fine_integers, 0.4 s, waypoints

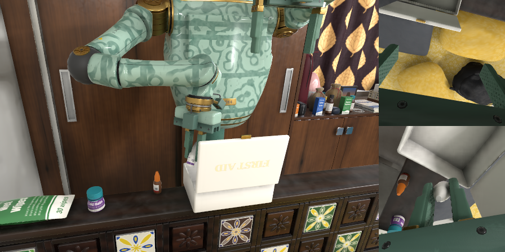R 360 -175 130, 11 -10 -99, 71 71 0, 21. L 452 -20 404, 0 0 -100, 0 100 0, 110. Camera 913 -318 427, -91 21 -36, 22 97 2
35982,-17459,12960,11463,27755,-805,2050,45236,-2028,40434,36,-31404,-15,11000

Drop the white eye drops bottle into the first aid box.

36676,-6641,8956,10402,25269,-2242,21,45268,-1984,40451,37,-31411,7,11000
